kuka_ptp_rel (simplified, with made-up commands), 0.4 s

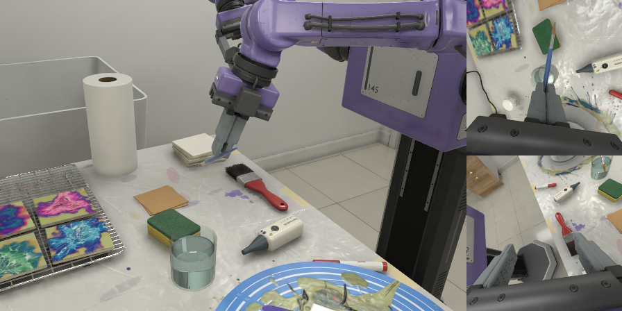R joints 151 76 47 116 123 85 -63, 411 -195 1046, 0 73 -68, 95 -20 -22, 94. L joints 122 20 59 65 97 81 -98, 665 114 990, 31 -13 -94, -87 36 -33, 5. Torso joints 634. Camera 1002 695 1305, -47 -76 -44, -86 51 3

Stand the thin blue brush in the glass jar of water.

L: PTP_REL {A1 2.31, A2 0.30, A3 -3.27, A4 -0.26, A5 -2.96, A6 -2.47, A7 -4.03}
L: GRIP(0.3)
